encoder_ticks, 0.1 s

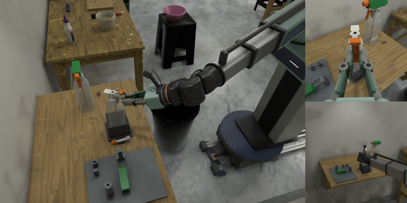R joints -23 85 127 126 -64 -55 -101, 880 176 989, 78 -46 -41, -51 -86 0, 12. Torso joints 654. Camera 954 719 1543, -20 -67 -72, -96 28 1
1782,3016,127,126,1322,1419,894,12,654

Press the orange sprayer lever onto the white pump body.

1780,3009,127,126,1296,1424,914,0,654
